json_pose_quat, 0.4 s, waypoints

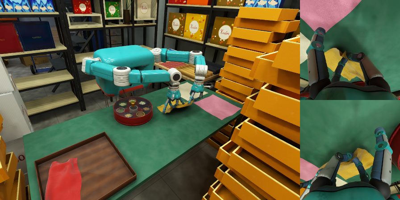R 520 67 89, 9 5 -99, -99 5 -9, 0, tips 0 3 120, 76 0 122, 0 15 120, -82 0 119. L 536 258 87, 3 1 -100, 99 10 3, 0, tips 0 -3 120, 75 0 122, 0 -14 120, -76 0 122. Base. Camera 1097 -560 648, -68 52 -52, 59 81 4
{"right": {"position": [0.520, 0.067, 0.089], "rotation": [0.050, -0.687, 0.724, -0.013], "gripper": 0.000, "thumb": [0.000, 0.003, 0.120], "index": [0.076, 0.000, 0.122], "middle": [0.000, 0.015, 0.120], "ring": [-0.082, 0.000, 0.119]}, "left": {"position": [0.536, 0.258, 0.087], "rotation": [0.008, 0.670, 0.742, 0.012], "gripper": 0.000, "thumb": [0.000, -0.003, 0.120], "index": [0.075, 0.000, 0.122], "middle": [0.000, -0.014, 0.120], "ring": [-0.076, 0.000, 0.122]}, "base": [0.000, 0.000, 0.000]}

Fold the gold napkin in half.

{"right": {"position": [0.524, 0.065, 0.128], "rotation": [0.079, -0.706, 0.703, -0.033], "thumb": [0.000, 0.022, 0.102], "index": [0.075, 0.000, 0.122], "middle": [0.000, -0.014, 0.099], "ring": [-0.084, 0.000, 0.118]}, "left": {"position": [0.535, 0.259, 0.126], "rotation": [0.023, 0.678, 0.734, 0.026], "thumb": [0.000, -0.023, 0.102], "index": [0.076, 0.000, 0.122], "middle": [0.000, 0.017, 0.096], "ring": [-0.076, 0.000, 0.121]}}
